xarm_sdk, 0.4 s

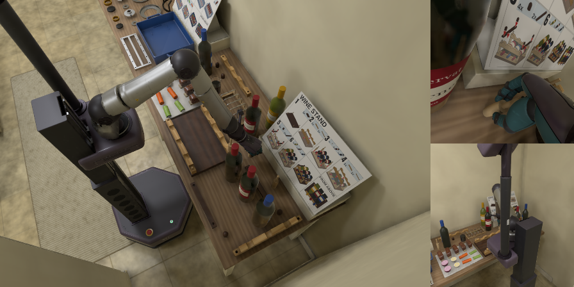R 581 -240 61, 1 1 -100, 74 -68 0, 17, tips 15 28 124, 24 60 125, 6 60 125, -10 41 57, -22 41 51. Base. Camera 165 -731 1255, 20 44 -87, 89 -45 -2
arm.set_servo_cartesian([581.2, -240.1, 60.7, -180.0, -0.5, 47.4])
arm.set_gripper_position(152)
arm.move_thumb(15.1, 28.1, 124.1)
arm.move_index(24.0, 60.3, 125.4)
arm.move_middle(6.0, 60.2, 125.4)
arm.move_ring(-9.9, 40.9, 56.8)
arm.move_little(-21.6, 40.8, 51.5)
base.move(0.0, 0.0, 0.0)

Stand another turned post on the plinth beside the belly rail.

arm.set_servo_cartesian([581.2, -239.7, 74.1, -180.0, -0.5, 47.4])
arm.set_gripper_position(19)
arm.move_thumb(16.0, 37.5, 122.0)
arm.move_index(23.1, 54.6, 123.8)
arm.move_middle(5.7, 55.4, 123.2)
arm.move_ring(-9.9, 42.9, 55.8)
arm.move_little(-21.3, 40.9, 51.2)
base.move(0.0, -0.1, 0.0)
